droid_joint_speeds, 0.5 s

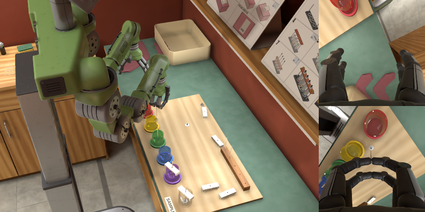R joints -52 21 40 40 136 125 143, 408 225 114, 0 1 -100, 71 70 1, 0, tips 19 -8 130, 18 6 130, -18 6 129, -18 -6 130. L joints 46 -26 81 57 122 146 45, 344 475 162, 0 0 -100, -87 50 0, 126, tips 18 74 147, 18 -74 146, -18 -74 147, -18 74 147. Torso joints 826. Base. Camera 13 -1109 1301, 21 73 -65, 96 -30 -2

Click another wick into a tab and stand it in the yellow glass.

[-0.01, 0.01, -0.10, 0.02, 0.08, -0.13, 0.08, 1.00, 0.000, 0.000, 0.000, 0.000, 0.000, 0.000, 0.000, 0.000, 0.000, 0.000, 0.000, 0.000, 0.00, 0.00, 0.00, 0.00, 0.00, 0.00, 0.00, 0.00, 0.000, 0.000, 0.000, 0.000, 0.000, 0.000, 0.000, 0.000, 0.000, 0.000, 0.000, 0.000, 0.000, 0.000, 0.000, 0.000]
